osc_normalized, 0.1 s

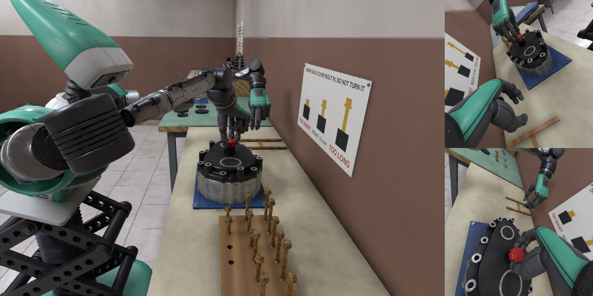R 537 -24 146, 0 -2 -100, 52 85 -1, 29, tips 15 25 124, 24 69 125, 7 69 125, -10 41 57, -21 40 51. L 646 226 120, -1 2 -100, 0 100 2, 30, tips 15 -24 124, 24 -69 125, 6 -69 125, -10 -40 66, -21 -39 60. Base. Camera 485 -762 429, 4 92 -38, 100 -4 1

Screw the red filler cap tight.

[-0.002, 0.002, -0.002, -0.003, -0.005, -0.309, 0.72, 0.000, 0.000, 0.000, 0.000, 0.000, 0.000, 0.000, 0.000, 0.000, -0.002, 0.008, -0.004, 0.000, 0.000, 0.000, 0.000, 0.000, 0.000, 0.000, 0.000, 0.000, 0.38, 0.000, 0.000, 0.000, 0.000, 0.000, 0.000, 0.000, 0.000, 0.000, 0.000, 0.000, 0.000, 0.000, 0.000, 0.000, 0.000, 0.000, 0.000]
